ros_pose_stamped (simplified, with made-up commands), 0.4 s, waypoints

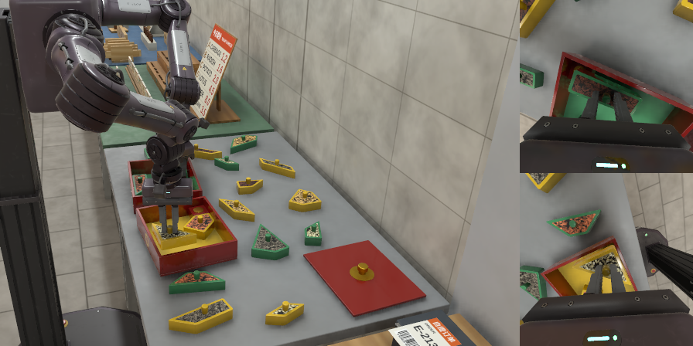R 239 -310 114, 1 0 -100, -96 26 -1, 14. L 345 88 65, 3 24 -97, 23 -95 -22, 27. Base. Camera 62 -1381 795, 31 84 -44, 94 -33 4
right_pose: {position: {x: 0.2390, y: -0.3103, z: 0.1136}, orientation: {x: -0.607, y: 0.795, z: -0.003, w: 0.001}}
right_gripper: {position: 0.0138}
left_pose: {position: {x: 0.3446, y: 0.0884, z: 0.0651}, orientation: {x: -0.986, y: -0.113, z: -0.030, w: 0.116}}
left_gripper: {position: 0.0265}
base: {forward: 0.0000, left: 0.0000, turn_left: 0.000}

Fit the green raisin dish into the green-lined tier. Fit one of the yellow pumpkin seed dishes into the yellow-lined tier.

right_pose: {position: {x: 0.2389, y: -0.3102, z: 0.1139}, orientation: {x: -0.607, y: 0.795, z: -0.003, w: 0.001}}
right_gripper: {position: 0.0000}
left_pose: {position: {x: 0.3448, y: 0.0882, z: 0.0682}, orientation: {x: -0.986, y: -0.112, z: -0.030, w: 0.116}}
left_gripper: {position: 0.0000}
base: {forward: 0.0000, left: -0.0001, turn_left: 0.000}
